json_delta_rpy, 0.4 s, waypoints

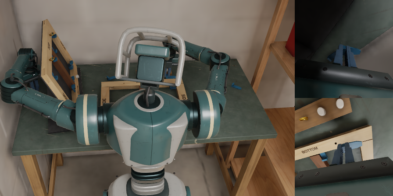R 576 -166 72, 0 0 -100, -7 -100 0, 8. L 500 507 64, 1 0 -100, -57 82 0, 8. Base. Camera -779 116 1149, 73 -10 -67, -10 -99 4

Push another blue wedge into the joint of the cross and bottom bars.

{"right": {"position": {"x": 0.3, "y": 0.3, "z": 0.3}, "grip": 0.00}, "left": {"position": {"x": 1.5, "y": -0.3, "z": 11.0}, "rotation": {"roll": 0.2, "pitch": 0.1, "yaw": -12.1}, "grip": 0.00}, "base": {"forward": -0.1, "left": 0.0, "turn_left": 0.0}}
